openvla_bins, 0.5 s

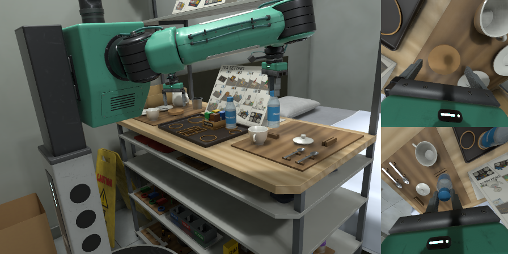R 336 -138 1113, 9 95 31, -29 -27 92, 29. L -91 -134 1613, 9 95 31, -91 -5 41, 110. Base. Camera 427, -8 -95 -30

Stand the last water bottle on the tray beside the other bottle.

53 122 165 122 64 109 0 128 128 128 128 128 128 255 128 128 128
